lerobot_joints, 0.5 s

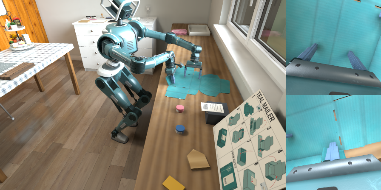R joints 82 31 -93 102 70 -81 72, 482 -93 24, 22 0 -98, 1 -100 0, 0. L joints 78 13 -82 51 92 -76 -53, 598 44 17, 0 -31 -95, -100 -1 0, 100. Torso joints 277. Base. Camera 722 -1252 694, -33 76 -56, 93 37 -4
{"right_j1.pos": 82.4, "right_j2.pos": 30.6, "right_j3.pos": -92.5, "right_j4.pos": 101.6, "right_j5.pos": 70.4, "right_j6.pos": -81.4, "right_j7.pos": 72.4, "right_grip.pos": 0, "left_j1.pos": 78.3, "left_j2.pos": 12.6, "left_j3.pos": -81.7, "left_j4.pos": 51.4, "left_j5.pos": 91.7, "left_j6.pos": -76.3, "left_j7.pos": -52.9, "left_grip.pos": 91, "t1.pos": 277.2, "forward.pos": 0.0, "left.pos": 0.0, "turn_left.pos": 0.0}

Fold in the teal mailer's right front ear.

{"right_j1.pos": 82.0, "right_j2.pos": 32.2, "right_j3.pos": -92.0, "right_j4.pos": 102.6, "right_j5.pos": 70.2, "right_j6.pos": -81.4, "right_j7.pos": 71.7, "right_grip.pos": 0, "left_j1.pos": 77.4, "left_j2.pos": 12.2, "left_j3.pos": -82.0, "left_j4.pos": 50.7, "left_j5.pos": 91.6, "left_j6.pos": -75.9, "left_j7.pos": -53.5, "left_grip.pos": 91, "t1.pos": 276.6, "forward.pos": 0.1, "left.pos": 0.0, "turn_left.pos": 0.0}
